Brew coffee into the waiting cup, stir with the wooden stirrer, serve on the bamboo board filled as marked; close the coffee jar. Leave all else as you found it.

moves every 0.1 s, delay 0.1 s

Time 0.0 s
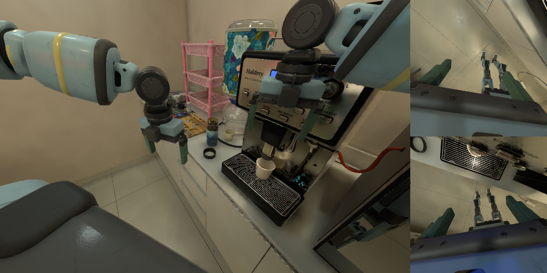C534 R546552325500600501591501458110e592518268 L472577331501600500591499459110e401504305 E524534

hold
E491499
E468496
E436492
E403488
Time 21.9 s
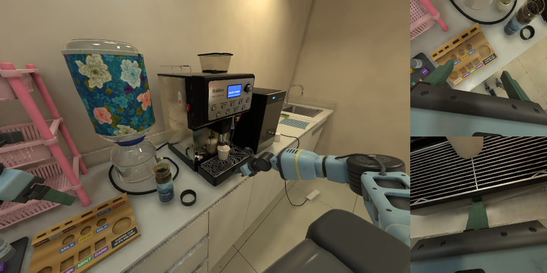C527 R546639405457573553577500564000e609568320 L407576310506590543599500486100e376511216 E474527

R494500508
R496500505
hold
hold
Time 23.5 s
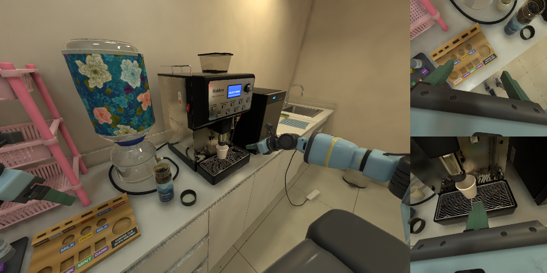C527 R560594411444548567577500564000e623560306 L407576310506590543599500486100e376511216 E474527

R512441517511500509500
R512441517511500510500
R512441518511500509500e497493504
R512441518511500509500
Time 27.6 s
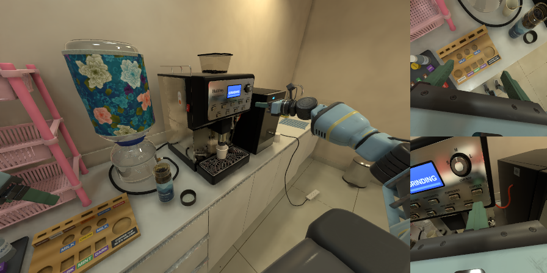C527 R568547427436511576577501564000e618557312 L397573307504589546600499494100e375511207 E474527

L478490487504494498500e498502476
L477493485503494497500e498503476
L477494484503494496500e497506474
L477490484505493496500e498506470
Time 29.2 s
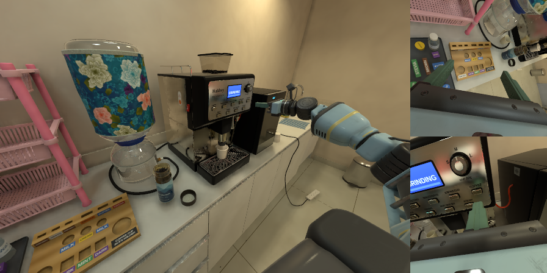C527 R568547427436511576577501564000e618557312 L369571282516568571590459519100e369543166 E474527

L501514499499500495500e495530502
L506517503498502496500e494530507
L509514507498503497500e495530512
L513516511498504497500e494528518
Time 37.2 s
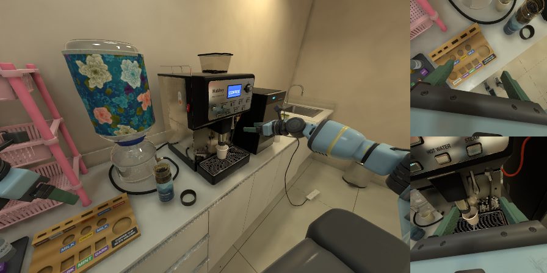C527 R557581418440533573577500564089e621560309 L406577311506590543599500486100e365551225 E474527

R472556499491500493500
R473555499492500493500
R474556499492501493500
R475553499492501493500
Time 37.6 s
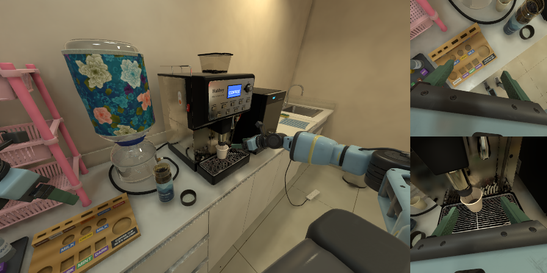C527 R545606417444548568577500564089e613563317 L407576311506590543599500486100e365551225 E474527

R480542499494500494500
R486530499496500496500e485504511
R494514500e492500506
R499504500
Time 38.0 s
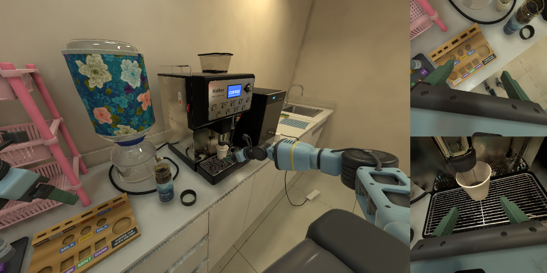C527 R537622417448557564577499564089e606565322 L407577311506590543599500486100e365551225 E474527

hold
hold
hold
hold
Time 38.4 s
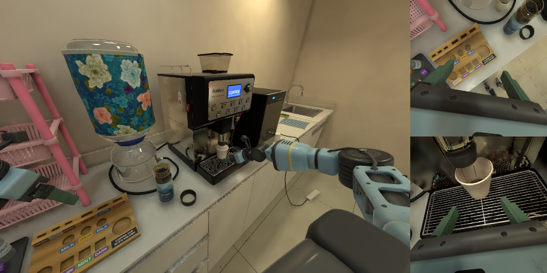C527 R537622417448557564577499564089e606565322 L407576311506590543599500486100e365551225 E474527

hold
hold
hold
hold
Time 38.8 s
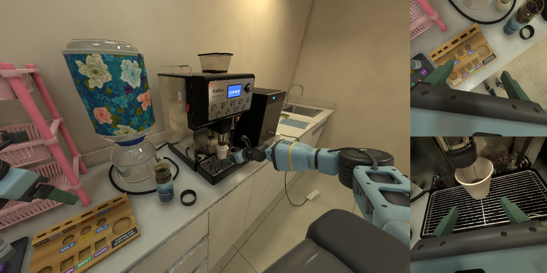C527 R537622417448557564577499564089e606565322 L407576311506590543599500486100e365551225 E474527

hold
hold
hold
hold
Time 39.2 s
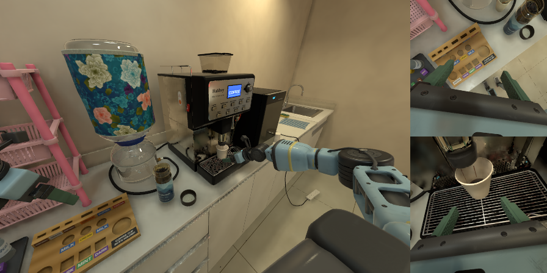C527 R537622417448557564577499564089e606565322 L407576311506590543599500486100e365551225 E474527

hold
hold
hold
hold
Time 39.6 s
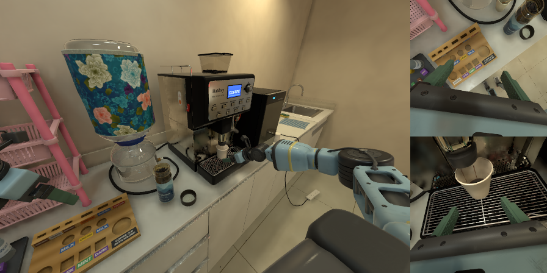C527 R537622417448557564577499564089e606565322 L407576311506590543599500486100e365551225 E474527

hold
hold
hold
hold
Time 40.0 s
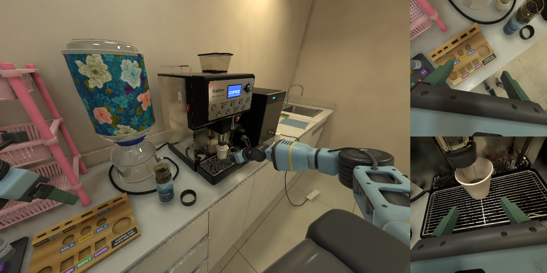C527 R537622417448557564577499564089e606565322 L407576311506590543599500486100e365551225 E474527

hold
hold
hold
hold
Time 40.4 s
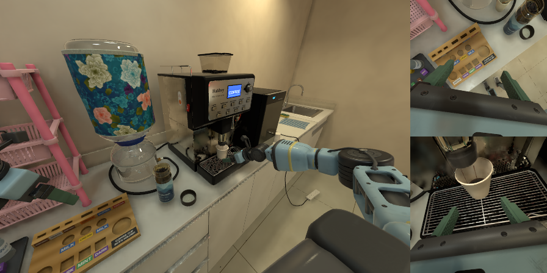C527 R537622417448557564577499564089e606565322 L407576311506590543599500486100e365551225 E474527

hold
hold
hold
hold
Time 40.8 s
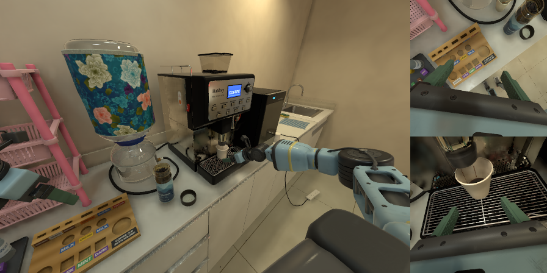C527 R537622417448557564577499564089e606565322 L407576311506590543599500486100e365551225 E474527

hold
hold
hold
hold
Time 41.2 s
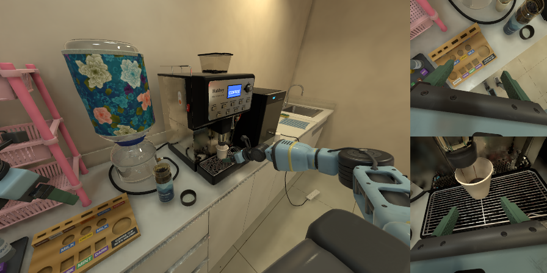C527 R537622417448557564577499564089e606565322 L407576311506590543599500486100e365551225 E474527

hold
hold
hold
hold
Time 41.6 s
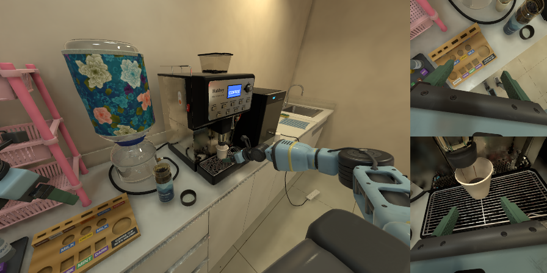C527 R537622417448557564577499564089e606565322 L407576311506590543599500486100e365551225 E474527

hold
hold
hold
hold
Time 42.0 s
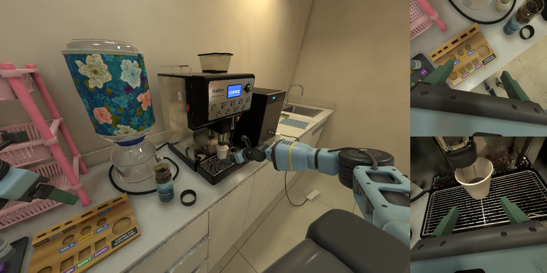C527 R537622417448557564577499564089e606565322 L407576311506590543599500486100e365551225 E474527

hold
hold
hold
hold
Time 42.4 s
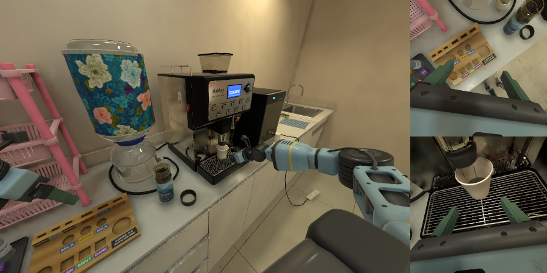C527 R537622417448557564577499564089e606565322 L407576311506590543599500486100e365551225 E474527

hold
hold
hold
hold
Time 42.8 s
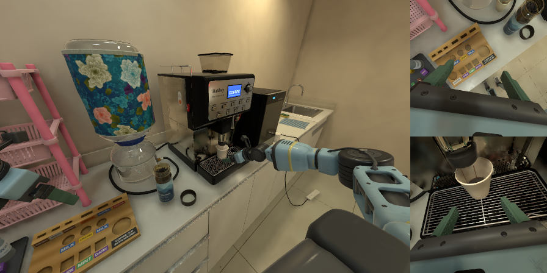C527 R537622417448557564577499564089e606565322 L407576311506590543599500486100e365551225 E474527

hold
hold
hold
hold
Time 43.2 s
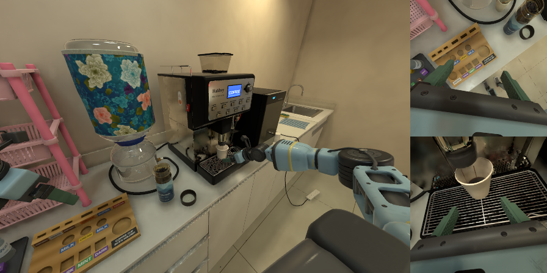C527 R537622417448557564577499564089e606565322 L407576311506590543599500486100e365551225 E474527

hold
hold
hold
hold
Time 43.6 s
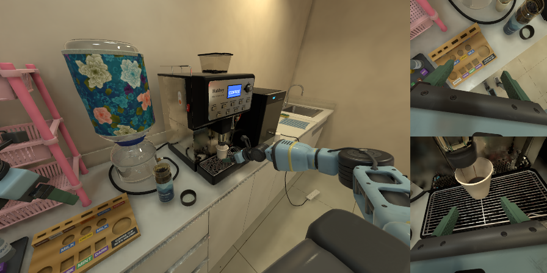C527 R537622417448557564577499564089e606565322 L407576311506590543599500486100e365551225 E474527

hold
hold
hold
hold
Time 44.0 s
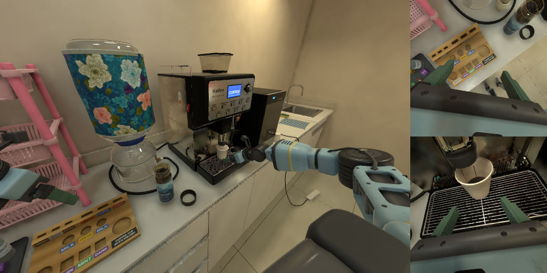C527 R537622417448557564577499564089e606565322 L407576311506590543599500486100e365551225 E474527

hold
hold
hold
hold
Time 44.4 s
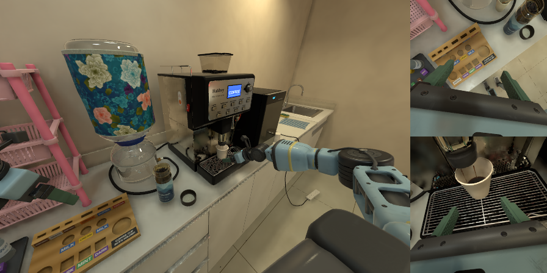C527 R537622417448557564577499564089e606565322 L407576311506590543599500486100e365551225 E474527

hold
hold
hold
hold
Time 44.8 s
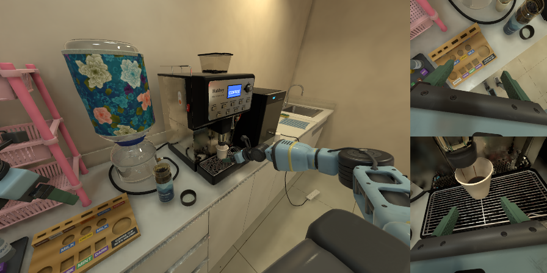C527 R537622417448557564577499564089e606565322 L407576311506590543599500486100e365551225 E474527

hold
hold
hold
hold
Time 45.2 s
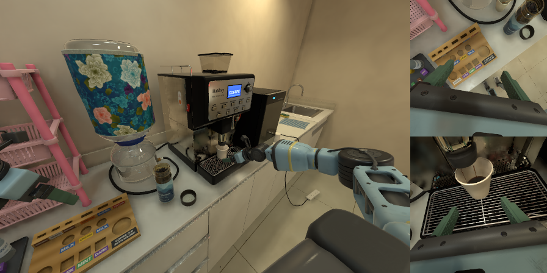C527 R537622417448557564577499564089e606565322 L407576311506590543599500486100e365551225 E474527

hold
hold
hold
hold
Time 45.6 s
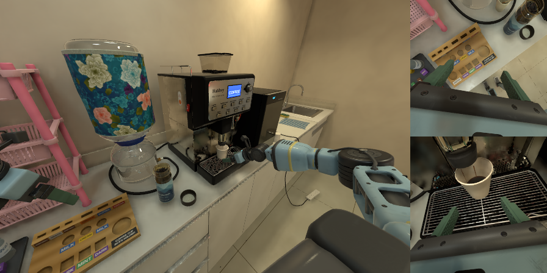C527 R537622417448557564577499564089e606565322 L407576311506590543599500486100e365551225 E474527

hold
hold
hold
hold
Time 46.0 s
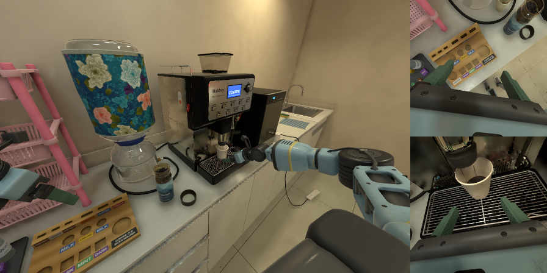C527 R537622417448557564577499564089e606565322 L407576311506590543599500486100e365551225 E474527

hold
hold
hold
hold
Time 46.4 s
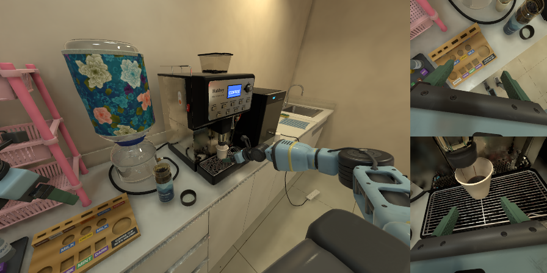C527 R537622417448557564577499564089e606565322 L407576311506590543599500486100e365551225 E474527

hold
hold
hold
hold
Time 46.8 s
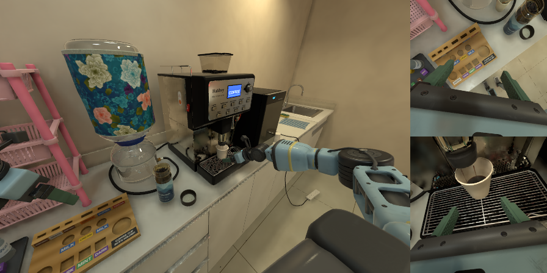C527 R537622417448557564577499564089e606565322 L407576311506590543599500486100e365551225 E474527

hold
hold
hold
hold
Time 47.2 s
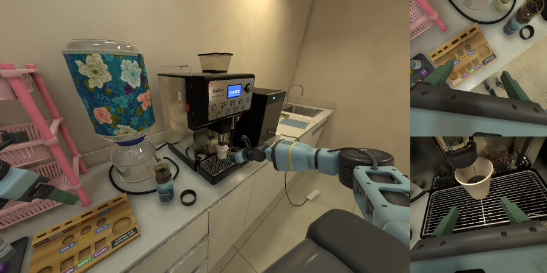C527 R537622417448557564577499564089e606565322 L407576311506590543599500486100e365551225 E474527

hold
hold
hold
hold
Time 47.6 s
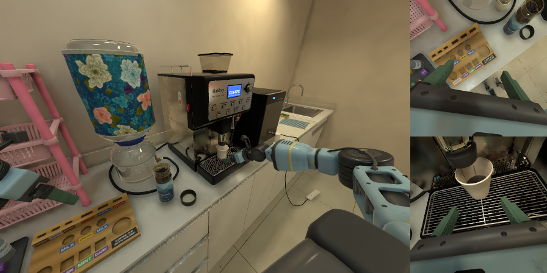C527 R537622417448557564577499564089e606565322 L407576311506590543599500486100e365551225 E474527

hold
hold
hold
hold
